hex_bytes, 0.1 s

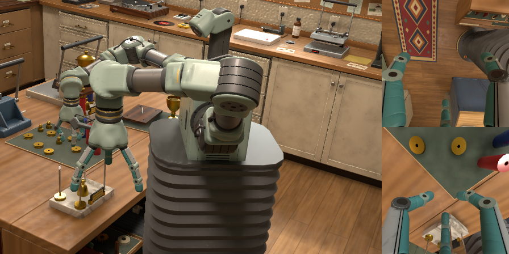R -387 898 1764, 0 100 -1, 99 0 -16, 53, tips 0 -34 147, 30 17 146, -30 17 146. L -139 603 1010, 0 100 0, -12 0 99, 142, tips 0 82 147, 71 -41 147, -71 -41 147. Base. Camera 1019, 4 41 91, 100 -9 0

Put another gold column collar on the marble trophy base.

9177BC887800800800A12800800800800800800800800800800800800800800800000800800800800800800800800800800800800
